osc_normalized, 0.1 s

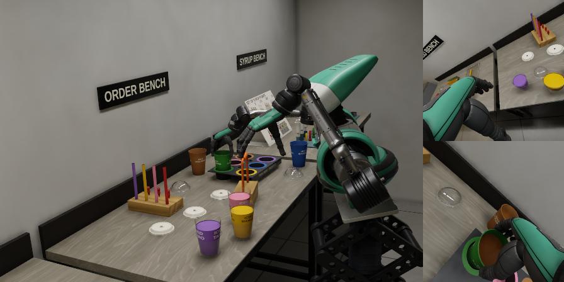R 554 -423 121, 0 -1 -100, 96 -28 0, 78, tips 15 3 125, 21 95 126, 4 96 125, -12 93 122, -27 92 108. L 342 385 366, 0 0 -100, -100 0 0, 96, tips 15 12 123, 21 -106 124, 4 -106 125, -13 -107 122, -28 -104 102. Base. Camera 300 1686 751, 14 -96 -26, -99 -13 -5

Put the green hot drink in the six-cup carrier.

[-0.003, -0.001, -0.001, 0.000, 0.000, 0.000, -0.30, 0.000, 0.000, 0.000, 0.000, 0.000, 0.000, 0.000, 0.000, 0.000, 0.000, 0.000, 0.000, 0.000, 0.000, 0.000, 0.000, 0.000, 0.000, 0.000, 0.000, 0.000, -1.00, 0.000, 0.000, 0.000, 0.000, 0.000, 0.000, 0.000, 0.000, 0.000, 0.000, 0.000, 0.000, 0.000, 0.000, 0.000, 0.000, 0.000, 0.000]
